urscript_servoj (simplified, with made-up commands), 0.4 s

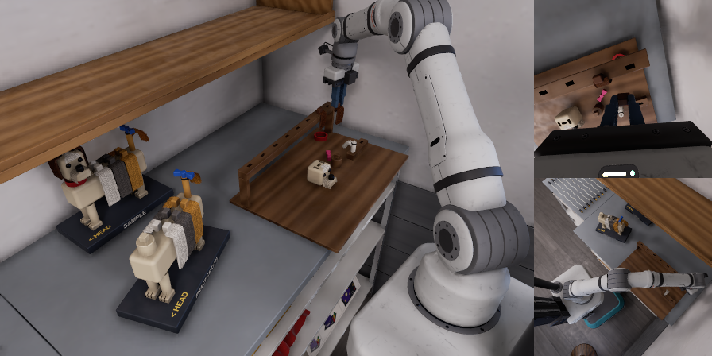R joints 34 45 67 1 66 -31, 620 -373 164, 4 0 -100, -7 -100 0, 16. Torso joints 484. Base. Camera -21 564 699, 58 -56 -60, -71 -71 -2
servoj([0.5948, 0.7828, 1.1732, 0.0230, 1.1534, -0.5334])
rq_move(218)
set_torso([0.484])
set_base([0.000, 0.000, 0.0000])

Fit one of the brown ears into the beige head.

servoj([0.5423, 0.6420, 1.4336, 0.0180, 1.0540, -0.1779])
rq_move(238)
